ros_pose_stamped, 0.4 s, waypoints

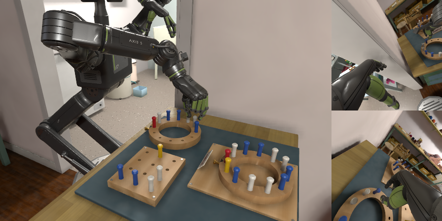R 512 -326 99, 1 -1 -100, 96 -28 1, 12, tips 15 29 124, 15 66 125, 7 44 68, -10 41 60, -22 40 55. L 296 -4 309, 0 0 -100, -100 0 0, 96, tips 15 12 123, 21 -106 124, 4 -106 125, -13 -107 122, -28 -104 102. Camera 600 -1012 441, -24 87 -43, 96 26 0
right_pose: {position: {x: 0.5121, y: -0.3264, z: 0.0993}, orientation: {x: 0.799, y: 0.602, z: 0.001, w: 0.008}}
right_gripper: {position: 0.0115}
right_thumb: {thumb_x: 0.0148, thumb_y: 0.0285, thumb_z: 0.1239}
right_index: {index_x: 0.0153, index_y: 0.0662, index_z: 0.1249}
right_middle: {middle_x: 0.0065, middle_y: 0.0440, middle_z: 0.0679}
right_ring: {ring_x: -0.0099, ring_y: 0.0411, ring_z: 0.0600}
right_little: {little_x: -0.0220, little_y: 0.0403, little_z: 0.0546}
left_pose: {position: {x: 0.2955, y: -0.0036, z: 0.3091}, orientation: {x: 0.707, y: -0.707, z: -0.001, w: 0.001}}
left_gripper: {position: 0.0960}
left_thumb: {thumb_x: 0.0151, thumb_y: 0.0120, thumb_z: 0.1231}
left_index: {index_x: 0.0211, index_y: -0.1057, index_z: 0.1242}
left_middle: {middle_x: 0.0040, middle_y: -0.1062, middle_z: 0.1253}
left_ring: {ring_x: -0.0125, ring_y: -0.1069, ring_z: 0.1215}
left_little: {little_x: -0.0281, little_y: -0.1044, little_z: 0.1022}

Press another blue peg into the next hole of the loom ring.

right_pose: {position: {x: 0.4480, y: -0.4450, z: 0.1052}, orientation: {x: 0.820, y: 0.573, z: 0.000, w: 0.004}}
right_gripper: {position: 0.0108}
right_thumb: {thumb_x: 0.0150, thumb_y: 0.0287, thumb_z: 0.1239}
right_index: {index_x: 0.0151, index_y: 0.0651, index_z: 0.1250}
right_middle: {middle_x: 0.0066, middle_y: 0.0436, middle_z: 0.0744}
right_ring: {ring_x: -0.0098, ring_y: 0.0408, ring_z: 0.0640}
right_little: {little_x: -0.0213, little_y: 0.0385, little_z: 0.0592}
left_pose: {position: {x: 0.2954, y: -0.0046, z: 0.3090}, orientation: {x: 0.707, y: -0.707, z: -0.001, w: 0.001}}
